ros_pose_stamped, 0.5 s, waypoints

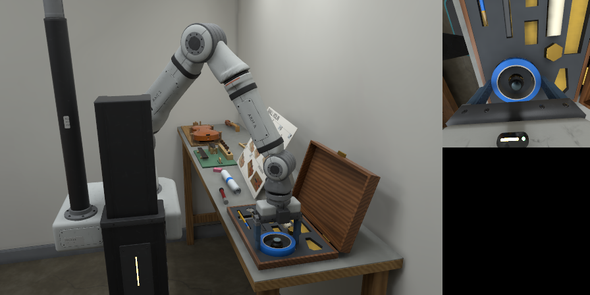R -231 -382 34, 1 0 -100, 5 -100 0, 101. Base. Camera -1103 -69 582, 94 -17 -29, -19 -98 -1
pose: {position: {x: -0.2311, y: -0.3816, z: 0.0340}, orientation: {x: -1.000, y: -0.023, z: -0.003, w: 0.000}}
gripper: {position: 0.1009}
base: {forward: 0.0000, left: 0.0000, turn_left: 0.000}

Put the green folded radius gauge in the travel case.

pose: {position: {x: -0.2311, y: -0.3816, z: 0.0540}, orientation: {x: -1.000, y: -0.022, z: -0.002, w: 0.000}}
gripper: {position: 0.1089}
